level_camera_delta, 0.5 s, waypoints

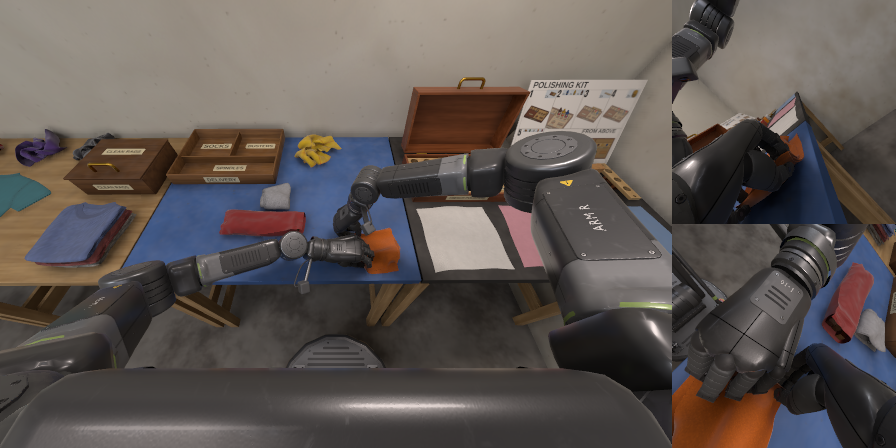R 59 599 374, 40 91 5, -92 40 0, 1, tips 15 39 124, 21 56 125, 4 55 126, -13 50 122, -28 52 110. L 83 602 281, 53 84 9, -84 54 0, 0, tips 17 -42 123, 22 -58 126, 4 -55 125, -12 -51 122, -28 -53 109. Base. Head 0 54. Camera 625, 0 82 58, 100 0 0

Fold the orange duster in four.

R498494500500499501527t500486500i500512501m500514499r500518500l500518500 L496493500500501501529t498516501i499489500m500488500r500483500l501483500 B500500500
